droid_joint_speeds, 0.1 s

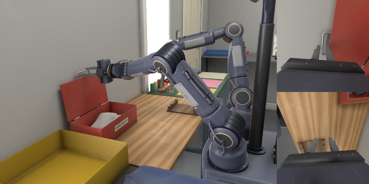R joints -11 13 7 96 -25 71 -66, 449 -179 182, 15 0 -99, 99 1 15, 40. L joints -5 36 18 81 -137 33 22, 739 122 310, 100 0 -8, -8 1 -100, 20. Torso joints 421. Camera -61 1112 560, 45 -85 -28, -89 -46 -4

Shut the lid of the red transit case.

[0.00, -0.01, 0.00, 0.00, 0.00, 0.01, -0.01, 0.63, 0.00, 0.00, 0.00, 0.00, 0.00, 0.00, 0.00, 0.81, 0.000]
